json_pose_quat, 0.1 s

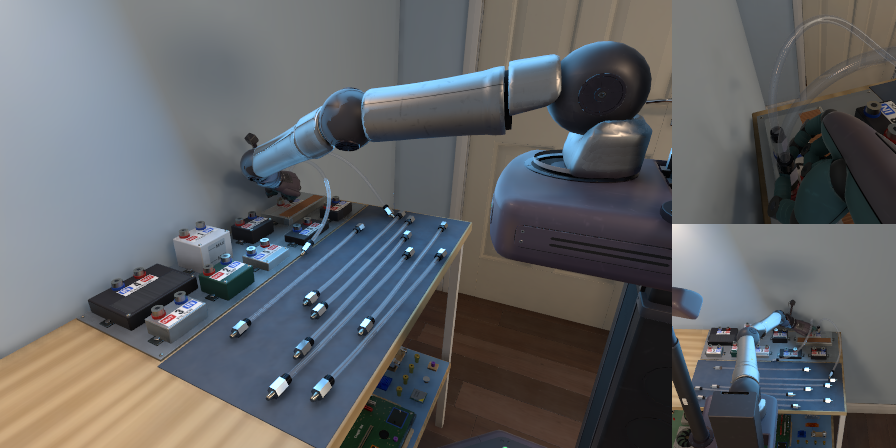R 788 -239 55, 60 -33 -73, -50 -87 -2, 6, tips 17 33 106, 18 62 108, 7 45 62, -11 43 56, -22 42 51. Base. Camera 85 650 451, 46 -79 -40, -87 -49 -3
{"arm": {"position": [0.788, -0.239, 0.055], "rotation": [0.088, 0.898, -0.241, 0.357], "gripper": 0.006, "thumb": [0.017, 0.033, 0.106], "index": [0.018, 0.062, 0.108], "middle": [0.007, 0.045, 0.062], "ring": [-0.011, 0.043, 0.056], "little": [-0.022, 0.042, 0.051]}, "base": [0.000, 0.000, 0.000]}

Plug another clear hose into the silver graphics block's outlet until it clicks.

{"arm": {"position": [0.787, -0.239, 0.051], "gripper": 0.000, "thumb": [0.017, 0.041, 0.101], "index": [0.020, 0.050, 0.101], "ring": [-0.011, 0.043, 0.055]}}
